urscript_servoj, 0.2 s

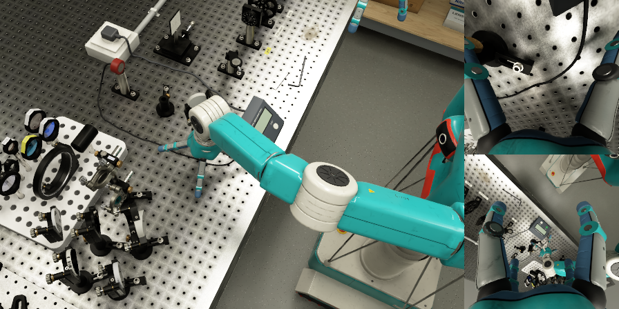R joints 147 20 -114 38 155 -110 -44, 416 -7 405, 0 0 -100, 0 100 0, 126, tips 0 -73 123, 72 0 123, 0 72 123, -72 0 123. L joints 97 39 -106 51 -63 68 -134, 638 245 18, 12 -3 -99, -93 -35 -10, 126, tips 0 104 100, 106 0 98, 0 -104 100, -104 0 100. Torso joints 417. Camera 385 696 963, 18 -46 -87, -90 -43 4
servoj([2.5695, 0.3439, -1.9845, 0.6703, 2.7104, -1.9172, -0.7736]) # right
rq_move(0) # right
set_thumb([0.000, -0.073, 0.123]) # right
set_index([0.072, 0.000, 0.123]) # right
set_middle([0.000, 0.072, 0.123]) # right
set_ring([-0.072, 0.000, 0.123]) # right
servoj([1.7003, 0.6740, -1.8521, 0.8917, -1.0949, 1.1796, -2.3342]) # left
rq_move(0) # left
set_thumb([0.000, 0.104, 0.100]) # left
set_index([0.106, 0.000, 0.098]) # left
set_middle([0.000, -0.104, 0.100]) # left
set_ring([-0.104, 0.000, 0.100]) # left
set_torso([0.417])

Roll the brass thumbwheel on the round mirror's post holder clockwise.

servoj([2.5593, 0.3240, -1.9858, 0.6290, 2.7077, -1.9358, -0.7838]) # right
servoj([1.6720, 0.6085, -1.8776, 0.8086, -1.1108, 1.2197, -2.3430]) # left
set_thumb([0.000, 0.105, 0.099]) # left
set_index([0.106, 0.000, 0.099]) # left
set_middle([0.000, -0.105, 0.099]) # left
set_ring([-0.105, 0.000, 0.099]) # left
